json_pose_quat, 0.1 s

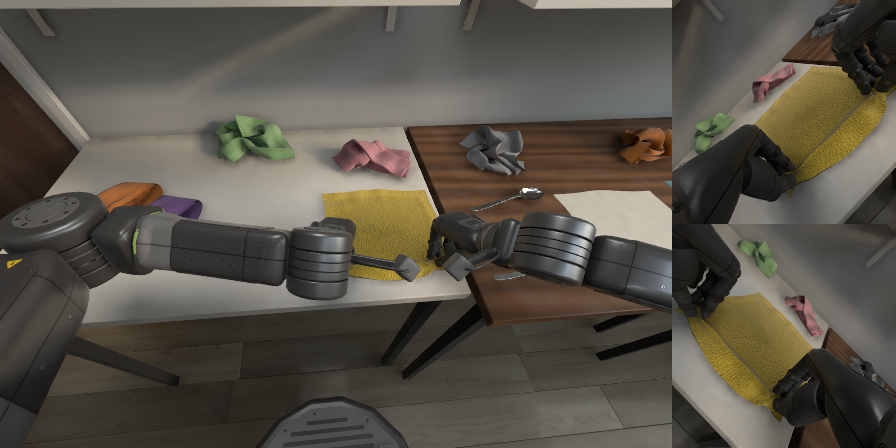R 419 -232 18, 5 2 -100, 97 22 6, 1, tips 15 34 125, 22 51 126, 4 49 125, -13 47 121, -27 49 109. L 423 -48 18, 6 -1 -100, -97 23 -6, 1, tips 15 -33 125, 21 -49 125, 4 -50 125, -12 -47 122, -28 -49 110. Base. Head -5 42. Camera 161 -9 468, 61 -6 -79, -9 -100 1
{"right": {"position": [0.419, -0.232, 0.018], "rotation": [0.015, 0.624, 0.781, 0.025], "gripper": 0.001, "thumb": [0.015, 0.034, 0.125], "index": [0.022, 0.051, 0.126], "middle": [0.004, 0.049, 0.125], "ring": [-0.013, 0.047, 0.121], "little": [-0.027, 0.049, 0.109]}, "left": {"position": [0.423, -0.048, 0.018], "rotation": [0.018, -0.622, 0.782, -0.022], "gripper": 0.001, "thumb": [0.015, -0.033, 0.125], "index": [0.021, -0.049, 0.125], "middle": [0.004, -0.050, 0.125], "ring": [-0.012, -0.047, 0.122], "little": [-0.028, -0.049, 0.110]}, "base": [0.000, 0.000, 0.000], "head": [-0.087, 0.732]}

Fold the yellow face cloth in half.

{"right": {"position": [0.420, -0.232, 0.017], "rotation": [0.013, 0.624, 0.781, 0.019], "gripper": 0.000, "thumb": [0.019, 0.066, 0.111], "index": [0.019, 0.031, 0.117], "middle": [0.005, 0.041, 0.121]}, "left": {"position": [0.424, -0.047, 0.017], "rotation": [0.018, -0.622, 0.782, -0.021], "gripper": 0.000, "thumb": [0.018, -0.069, 0.109], "index": [0.019, -0.032, 0.117], "middle": [0.005, -0.042, 0.120]}}
